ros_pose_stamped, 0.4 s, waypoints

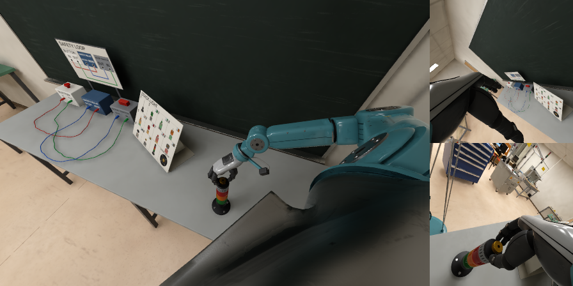R 314 -274 246, 0 -2 -100, 49 87 -1, 32, tips 15 23 124, 24 70 125, 6 70 125. L 343 -67 979, 21 -1 -98, -98 0 -21, 96, tips 15 12 123, 21 -106 124, 4 -106 125. Base. Camera 76 -48 827, 52 -41 -75, -61 -79 0
right_pose: {position: {x: 0.3143, y: -0.2738, z: 0.2463}, orientation: {x: 0.254, y: 0.967, z: -0.008, w: 0.004}}
right_gripper: {position: 0.0321}
right_thumb: {thumb_x: 0.0155, thumb_y: 0.0232, thumb_z: 0.1243}
right_index: {index_x: 0.0237, index_y: 0.0704, index_z: 0.1251}
right_middle: {middle_x: 0.0060, middle_y: 0.0701, middle_z: 0.1252}
left_pose: {position: {x: 0.3429, y: -0.0666, z: 0.9791}, orientation: {x: -0.702, y: 0.704, z: -0.079, w: 0.072}}
left_gripper: {position: 0.0960}
left_thumb: {thumb_x: 0.0152, thumb_y: 0.0120, thumb_z: 0.1231}
left_index: {index_x: 0.0212, index_y: -0.1057, index_z: 0.1242}
left_middle: {middle_x: 0.0041, middle_y: -0.1062, middle_z: 0.1253}
base: {forward: 0.0000, left: 0.0000, turn_left: 0.000}

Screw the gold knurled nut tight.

right_pose: {position: {x: 0.3139, y: -0.2729, z: 0.2467}, orientation: {x: -0.142, y: 0.990, z: -0.003, w: 0.000}}
right_gripper: {position: 0.0317}
right_thumb: {thumb_x: 0.0154, thumb_y: 0.0233, thumb_z: 0.1243}
right_index: {index_x: 0.0245, index_y: 0.0693, index_z: 0.1251}
right_middle: {middle_x: 0.0060, middle_y: 0.0702, middle_z: 0.1251}
left_pose: {position: {x: 0.3430, y: -0.0665, z: 0.9790}, orientation: {x: -0.702, y: 0.705, z: -0.079, w: 0.071}}
base: {forward: -0.0001, left: -0.0001, turn_left: 0.000}
